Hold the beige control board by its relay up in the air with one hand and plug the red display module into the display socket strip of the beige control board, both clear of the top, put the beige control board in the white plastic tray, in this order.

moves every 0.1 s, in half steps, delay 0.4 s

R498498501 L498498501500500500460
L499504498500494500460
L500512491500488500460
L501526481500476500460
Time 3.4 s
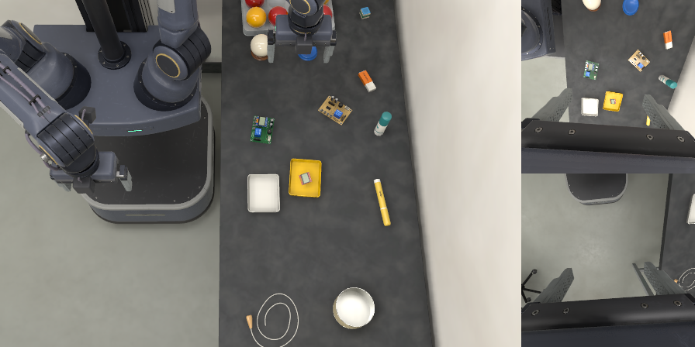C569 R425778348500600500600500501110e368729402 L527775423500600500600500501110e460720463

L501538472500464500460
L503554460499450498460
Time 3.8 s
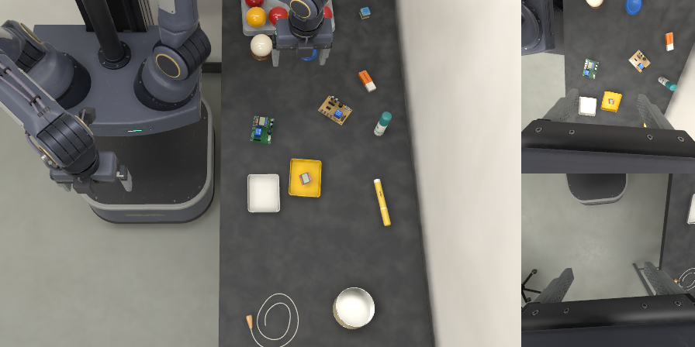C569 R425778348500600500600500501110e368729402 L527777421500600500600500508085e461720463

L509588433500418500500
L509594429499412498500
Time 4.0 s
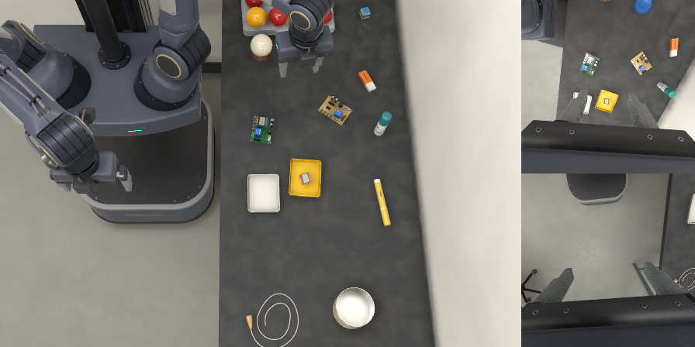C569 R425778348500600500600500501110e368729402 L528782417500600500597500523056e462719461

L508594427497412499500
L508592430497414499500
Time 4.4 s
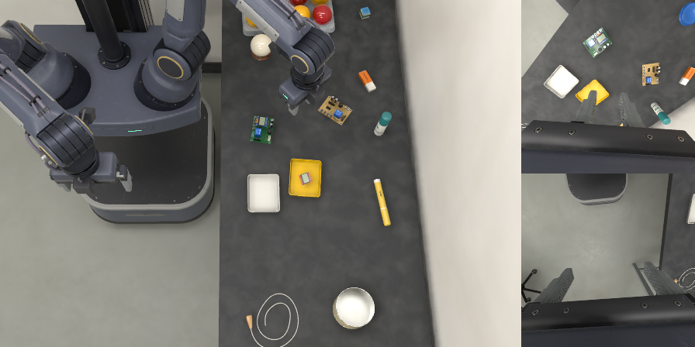C569 R425778348500600500600500501110e368729402 L530800403500600501569499572035e472719453

L507572442497432499500
L505568454499446498500
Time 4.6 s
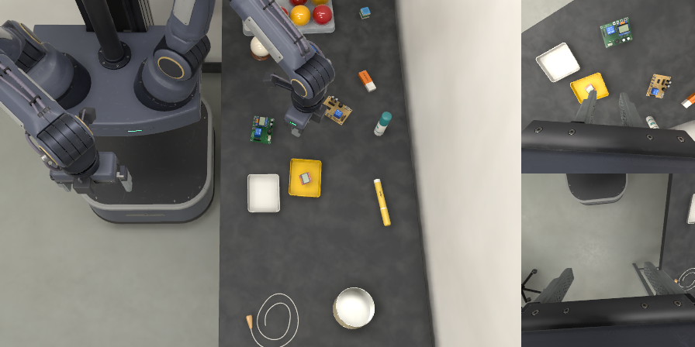C569 R425778348500600500600500501110e368729402 L531811395500600501543500590035e480720449

L504568470499462498500
R497500504 L502564483499476498500
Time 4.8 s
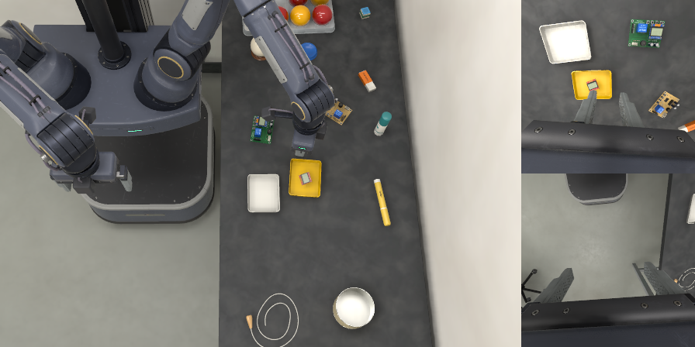C569 R425778348500600500600500501110e368729402 L532821388500600501512499599035e490723444

L499554494
L497534499e522516490
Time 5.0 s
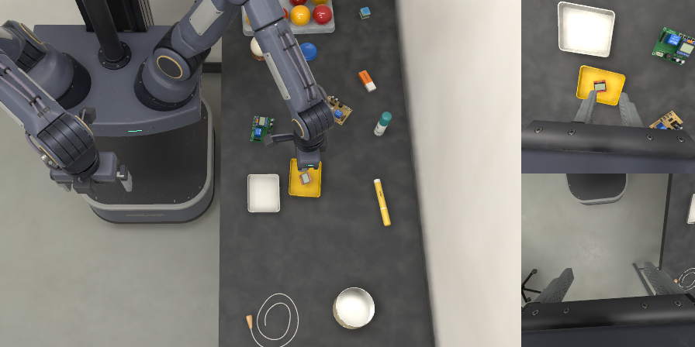C569 R425778348500600500600500501110e368729402 L533829382499600500488499599035e498727439

L499514503
hold
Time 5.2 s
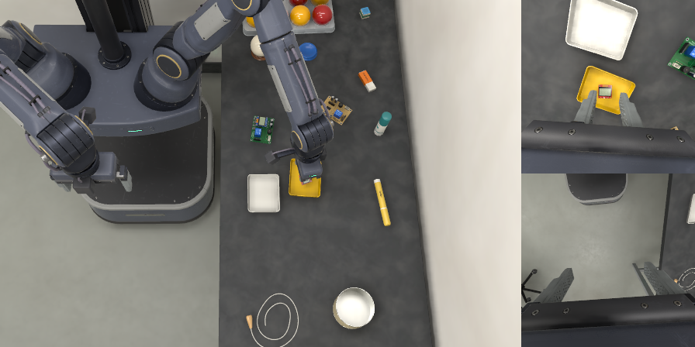C569 R425778348500600500600500501110e368729402 L534837379500600501476499597035e503730435

hold
L498498501
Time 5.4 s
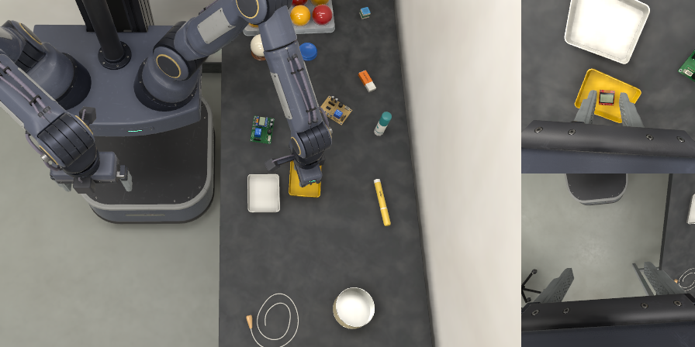C569 R425778348500600500600500501110e368729402 L533842378500600501474499596035e506733432

hold
hold
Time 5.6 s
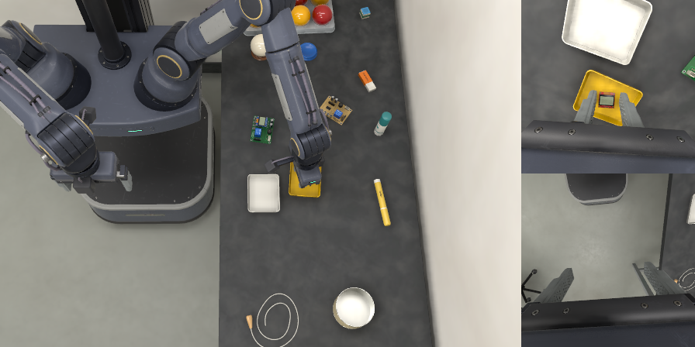C569 R425778348500600500600500501110e368729402 L533843378500600500474500596035e508734432

L497496504
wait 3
L498500501
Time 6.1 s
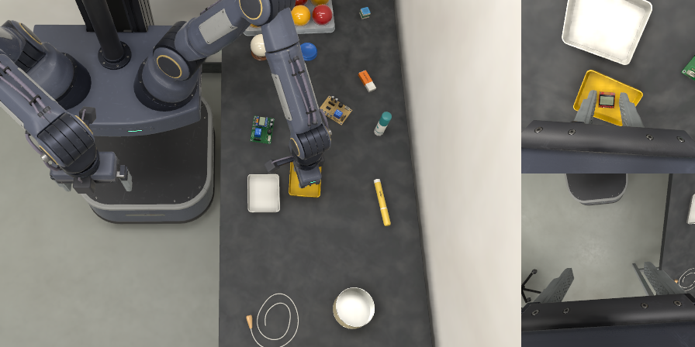C569 R425778348500600500600500501110e368729402 L533843378500600500474500597035e508734432

L500504500498498501500
L500508500
